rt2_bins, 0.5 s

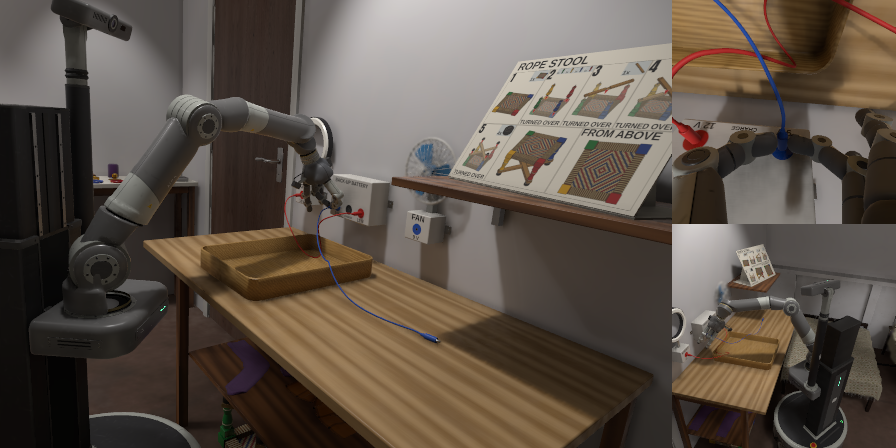R 573 523 168, 42 27 -87, -62 79 -5, 11, tips 0 -20 159, 30 94 176, 0 14 161, -30 94 176. Base. Camera 569 -978 439, 2 98 -22, 100 0 8

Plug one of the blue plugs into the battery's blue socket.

0 122 122 123 108 153 125 227 128 129 127 128 148 115 128 129 128 128 148 115 128 128 128
